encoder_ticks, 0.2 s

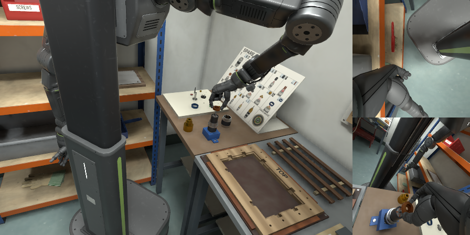R joints 39 89 -86 117 114 -48 -104, 232 -316 947, -2 1 -100, -29 96 2, 13, tips 13 22 104, 13 57 105, 6 38 53, -9 35 47, -18 35 43. L joints -25 9 -8 32 10 -25 10, -111 273 585, -81 -5 -58, -56 -18 81, 81, tips 13 10 103, 18 -89 104, 3 -90 105, -11 -90 102, -24 -88 86. Torso joints 886. Base. Camera -521 -512 1375, 75 37 -55, 49 -87 9
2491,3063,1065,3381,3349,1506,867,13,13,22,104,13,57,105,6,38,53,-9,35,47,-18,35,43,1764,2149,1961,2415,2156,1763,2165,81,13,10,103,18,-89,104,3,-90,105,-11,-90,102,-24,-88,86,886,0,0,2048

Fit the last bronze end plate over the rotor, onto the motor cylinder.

2490,3060,1065,3377,3346,1503,872,0,14,34,101,14,44,101,6,38,53,-9,35,47,-18,35,43,1764,2149,1961,2414,2157,1764,2165,81,13,10,103,18,-89,104,3,-90,105,-11,-90,102,-24,-88,86,886,0,0,2048
